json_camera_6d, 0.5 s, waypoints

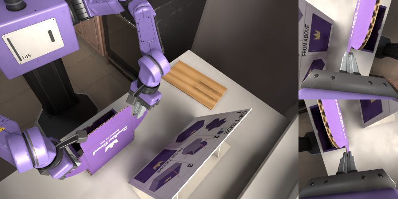R -223 189 613, 13 41 90, 66 65 -39, 2. L -38 48 727, -25 69 68, -72 -60 34, 2. Base. Camera 828, 7 -56 -83
{"right": {"position": [-0.223, 0.189, 0.613], "rotation": [0.743, -0.642, 0.190, 0.657, 0.645, -0.389], "gripper": 0.002}, "left": {"position": [-0.038, 0.048, 0.727], "rotation": [-0.645, 0.408, -0.647, -0.723, -0.599, 0.344], "gripper": 0.002}, "base": [0.000, 0.000, 0.000]}

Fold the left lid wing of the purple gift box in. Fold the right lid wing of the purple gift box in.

{"right": {"position": [-0.231, 0.172, 0.624], "rotation": [0.979, -0.165, -0.117, 0.072, 0.827, -0.558], "gripper": 0.004}, "left": {"position": [-0.056, 0.040, 0.731], "rotation": [-0.089, 0.644, -0.760, -0.992, -0.129, 0.006], "gripper": 0.004}, "base": [0.000, 0.000, 0.001]}
